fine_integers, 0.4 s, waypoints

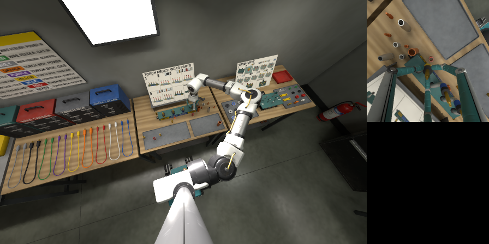R 556 -269 127, 0 -3 -100, -35 94 -3, 21, tips 0 -18 199, 15 8 199, -14 7 199. Base. Camera 47 -27 1080, 38 -12 -92, -30 -95 0
55577,-26913,12711,5514,-30828,455,2131,0,-1790,19874,1479,839,19910,-1447,744,19919,0,0,0

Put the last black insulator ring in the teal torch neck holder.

55618,-26895,12673,5787,-30775,438,2235,0,-1917,19871,1587,843,19906,-1558,755,19922,-6,-15,0
